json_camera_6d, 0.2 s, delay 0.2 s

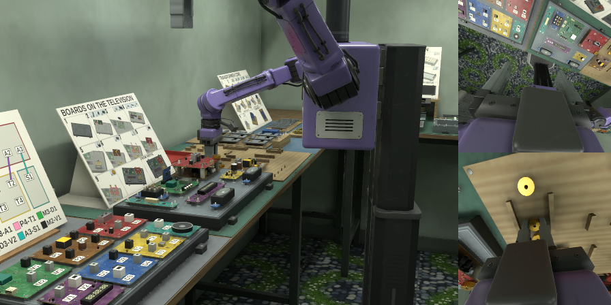R -62 35 1991, -1 98 21, 33 -19 92, 21. L -106 -294 1309, -1 98 21, 13 -21 97, 94. Base. Camera 1275, 1 -98 -21
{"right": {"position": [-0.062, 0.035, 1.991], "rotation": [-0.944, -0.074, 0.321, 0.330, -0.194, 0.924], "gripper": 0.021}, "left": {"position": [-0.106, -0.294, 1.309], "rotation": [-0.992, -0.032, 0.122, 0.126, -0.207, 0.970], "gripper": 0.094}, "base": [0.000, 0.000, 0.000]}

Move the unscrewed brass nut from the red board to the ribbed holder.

{"right": {"position": [-0.062, 0.035, 1.991], "rotation": [-0.941, -0.076, 0.329, 0.337, -0.193, 0.921], "gripper": 0.034}, "left": {"position": [-0.106, -0.294, 1.309], "rotation": [-0.992, -0.031, 0.122, 0.126, -0.208, 0.970], "gripper": 0.094}, "base": [0.000, 0.000, 0.000]}
